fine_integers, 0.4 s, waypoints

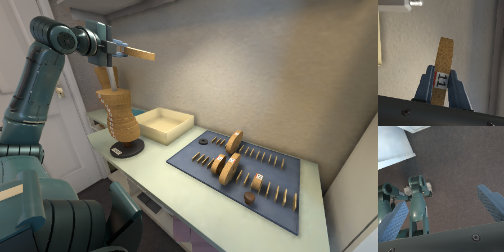R 300 -358 222, 0 0 -100, 0 -100 0, 110. L 359 615 458, 91 40 -8, 16 -16 97, 21. Base. Head 42 26. Camera 97 62 429, 67 60 -44, 67 -74 0
30040,-35815,22184,31406,-11,-8,11000,35918,61484,45770,12293,15070,15995,2116,0,0,0,7338,4531

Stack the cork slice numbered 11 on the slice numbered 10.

30046,-35828,22171,31404,-11,-9,11000,27917,70857,45348,8609,16504,16374,1628,1,2,0,7320,4537
